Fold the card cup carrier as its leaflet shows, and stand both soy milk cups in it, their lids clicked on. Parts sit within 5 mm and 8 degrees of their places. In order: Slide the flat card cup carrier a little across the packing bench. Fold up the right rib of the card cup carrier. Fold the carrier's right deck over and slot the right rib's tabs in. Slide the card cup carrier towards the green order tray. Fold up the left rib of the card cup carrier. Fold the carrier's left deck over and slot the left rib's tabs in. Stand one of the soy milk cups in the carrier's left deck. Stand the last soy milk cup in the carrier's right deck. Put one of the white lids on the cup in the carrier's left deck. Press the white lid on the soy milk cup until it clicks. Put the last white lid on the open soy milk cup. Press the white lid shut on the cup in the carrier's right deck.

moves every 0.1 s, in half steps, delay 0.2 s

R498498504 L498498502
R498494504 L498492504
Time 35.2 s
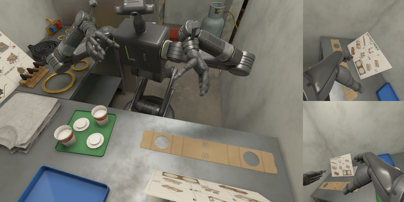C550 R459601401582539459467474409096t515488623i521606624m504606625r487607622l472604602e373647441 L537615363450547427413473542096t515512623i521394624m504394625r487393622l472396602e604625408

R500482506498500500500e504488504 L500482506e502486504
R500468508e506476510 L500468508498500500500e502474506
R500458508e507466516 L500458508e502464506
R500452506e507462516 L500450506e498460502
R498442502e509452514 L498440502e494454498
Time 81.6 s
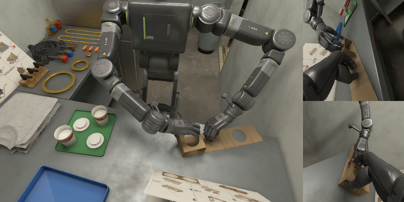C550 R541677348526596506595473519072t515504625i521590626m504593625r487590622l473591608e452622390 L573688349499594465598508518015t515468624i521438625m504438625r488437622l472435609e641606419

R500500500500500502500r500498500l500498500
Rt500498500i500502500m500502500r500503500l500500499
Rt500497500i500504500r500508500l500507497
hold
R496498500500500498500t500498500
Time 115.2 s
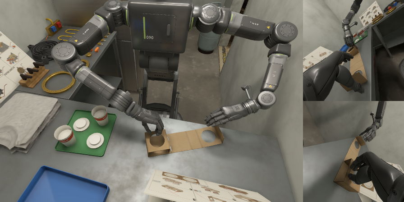C550 R503675349514593467598491517016t515532625i521562626m504562625r487563622l472565609e411610400 L578674362458591492589542515094t515507624i521399625m504397625r488397622l472399604e644602426

L490534497499500506500t500496500i500502500m500502500r500504500
L488532497t500492501i500504501m500502500
L488526497500500502500t500501500i500501500m500502500
L484514498500500502500t500503500i500499500
L482500498498500502500
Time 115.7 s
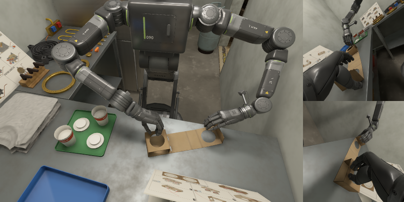C550 R503675349514593467598491517016t515531624i521562626m504562625r487563622l472565609e411610400 L575682361454589492587546515078t515497625i521406626m504403625r488404622l473407608e642607422

L482482498499500506500
Rt504500500 L484468498499500508500
L484454498497502512500
L480444496498502516500
L471434495496500520500t500497500
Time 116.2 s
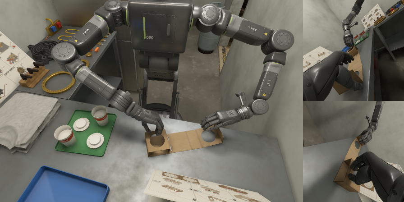C550 R503675349514593467598492517016t515531624i521562626m504562625r487563622l472565609e411610400 L571679361450586491585551515085t515504624i521405626m504405625r488404622l473407608e642606422

L461426494496500522500
L449428493498500520500t500496500
L439436490498500516500
L426448487t500497501
L424460487498500504500e489504473
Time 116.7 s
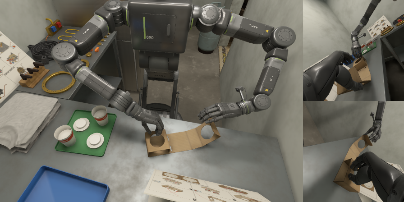C550 R503675349514593467598491517016t515531624i521562626m504562625r487563622l472565609e411610400 L561661359435576489575565513083t515502624i521405626m504405625r488404622l473407608e642605423

L439474490
L459484494500500502500
L480494498t500498500
hold
hold
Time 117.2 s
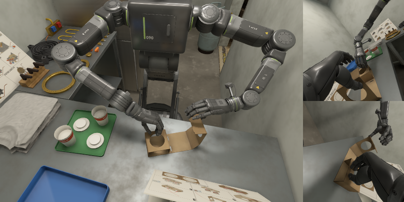C550 R503675349514593467598491517016t515532624i521562626m504562625r487563622l472565609e411610400 L546653356433573489572568512082t515501625i521405626m504405625r488404622l473407608e640606417

hold
L502502500500500502500i500502500m500503500r500502500l499504501
L506504501498500504500t501500500i500508500m500509500r500508500l499509501
L513506505499500508500i500511500m500512500r500511500l500512501
L517510506499500510500i500511500m500512500r500511500l500509499
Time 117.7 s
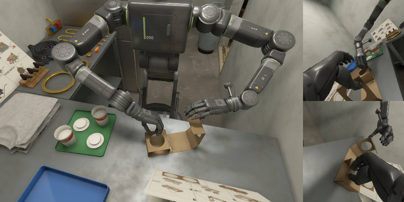C550 R503675349514593467598491517016t515532624i521562626m504562625r487563622l472565609e411610400 L547654356432573489572569512079t515500624i521406626m504407625r488405622l473411609e640607418

L521512506499500510500i500511500m500512500r500511500l500510499
L519512506497500510500i500511500m500512500r500512500l500511500
L515510505497498508500i500512500m500512500r500512500l500512500
Rt505500501 L510506503499500506500i500513500m500512500r500512500l500505500
L504502502500500504500t500498500i500504500m500501500r500506500l500499500
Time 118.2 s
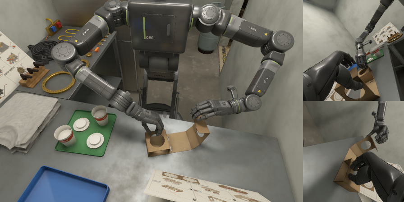C550 R503675349514593467598491517016t515531624i521562626m504562625r487563622l472565609e411610400 L552656358426566487565575511060t515501624i521425626m504427625r488424622l473429609e641608420

Lt500491501i500500499
hold
Lt500490500i500502499m500502499r500503500l500503500
Rt504500500 L494498499500500496500t500493500
L490498499501500490500t500494500i500503500m500503500r500504500l500503500
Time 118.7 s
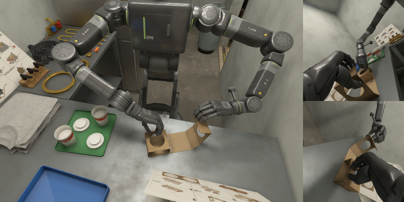C550 R503675349514593467598491517016t515532625i521562626m504562625r487563622l472565609e411610400 L553657358424564487563577511049t515495625i521431625m504430625r488433622l472431609e641609420

L478498498504500480500t500493500i500504500m500505500r500505500l500504500
L465500495505500471500t500493499i500505500m500505500r500505500l500505500
L457502492507500465500t501493499i500506500m500506500r500505500l500506500
L453506493506500463500t501493500i500506500m500506500r500505500l500506500
L453512493506500463500t501493500i500506500m500506500r500506499l500505500
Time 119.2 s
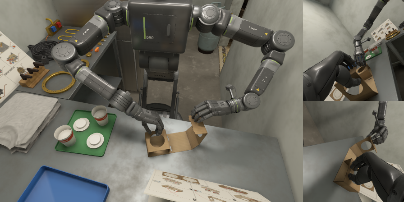C550 R503675349514593467598492517016t515531624i521562626m504562625r487563622l472565609e411610400 L548658357436576489575565513035t515487624i521437625m504436625r488440622l472438609e640606417

L455518492506500463500t500493499i500506499m500505499r500503499l500505500
L459522492506500463500t500494499i500505499m500504499r500503499
L461526494506498463500
L465534495506498461500t500498500r500503499l501502500
L472540497508500463500l501503499e443450429
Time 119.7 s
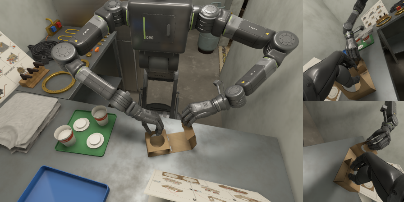C550 R503675349514593467598491517016t515532624i521562626m504562625r487563622l472565609e411610400 L538662355466594494593534515020t515479623i521444625m504444625r488444622l472444610e633599402

L480548496509500465500t500499501l502505498
L486548497505498469500
L492542499502498478500t500493499i500499500r500501500l502503499
L496526498501498488500t500488499i500505499m500504500l500501500
L500512500t500486499
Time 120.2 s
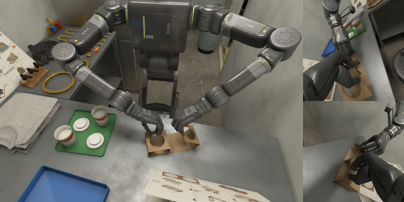C550 R503675349514593467598491517015t515532624i521562626m504562625r487563622l472565609e412610400 L533673355498600500599502517027t515486625i521444625m504444625r487444622l473446609e618588387

L500504500500500500500t501485499i499507499m500506499r501504499
Lt501483498i499508498m500506498
Rt504499500 Lt501481497i499509497m500507497l500501500
Lt501479497i500510497m501507498r500504498
Lt501480497i500509498m501506498
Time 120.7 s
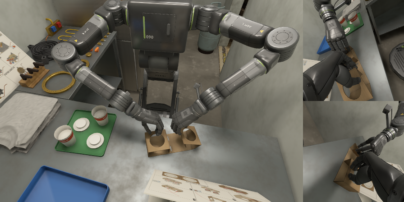C550 R503675349514593467598491517016t515532624i521562626m504562625r487563622l472565609e412610400 L533675354503600500599497517024t515485625i521446625m504446626r488445623l472446609e616587385

L502498502499500506500t500486498i500499500m500497500r499496500l498493502
L506492503499500510500t500502500i500482502m499477502r499481502l497476503
Rt504499501 L517482504498500520500t500515500i500462501m500466501r499466501l499464499
L527470507495500531500t500519500i501464499m500467499r501469499l502469495
L537464508494500537500t500519499i499477497
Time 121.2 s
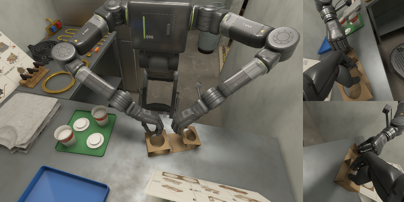C550 R503675349514593467598491517016t515532624i521562626m504562625r487563622l472565609e412610400 L534674355498600499599502517034t515483625i522436627m503433628r486433624l469429613e621590389

L543464508494500539500t500513498m500490498r501490498l502492497
L549470509494500539500l500495498
L553476511494500539500t500499500
L555480511494500537500t500495501
L553484509495500533500
